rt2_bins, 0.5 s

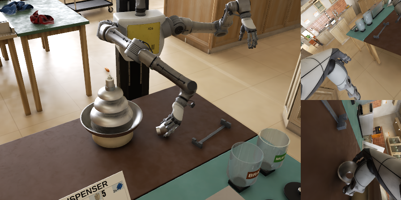R 726 -93 37, -18 -65 -74, 96 -27 0, 53, tips 11 4 134, 16 100 136, 7 47 70, -11 46 64. L 386 576 292, 0 0 -100, -100 0 0, 104, tips 9 10 133, 25 -112 135, 7 -113 135, -11 -113 131. Base. Camera 1855 -613 1022, -78 30 -55, 35 94 2

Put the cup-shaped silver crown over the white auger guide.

0 133 146 156 130 127 128 76 127 120 127 128 134 127 128 127 134 128 126 131 128 128 128 128 128 128 0 128 128 128 128 128 128 128 128 128 128 128 128 128 128 128
